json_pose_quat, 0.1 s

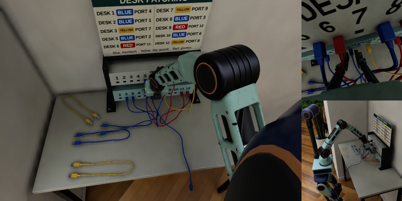R 625 236 104, 44 8 -89, 15 -99 -2, 24. Base. Camera -2 252 820, 64 -1 -77, 1 -100 2
{"arm": {"position": [0.625, 0.236, 0.104], "rotation": [0.026, -0.970, -0.072, -0.229], "gripper": 0.024}, "base": [0.000, 0.000, 0.000]}

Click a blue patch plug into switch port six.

{"arm": {"position": [0.611, 0.221, 0.135], "rotation": [0.025, -0.970, -0.072, -0.229]}}
